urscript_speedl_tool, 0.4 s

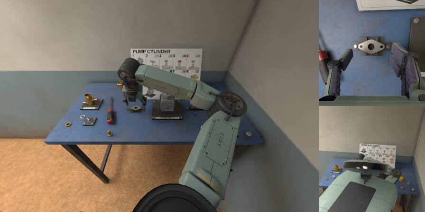R -131 438 479, -9 95 29, 100 9 0, 80. Base. Camera 494, 0 69 73, 100 0 0

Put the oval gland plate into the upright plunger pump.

speedl(in_tool([0.014, -0.008, 0.059, -0.20, -0.64, -0.02]), a=5)
rq_move(85)
set_base([0.000, 0.000, 0.000])
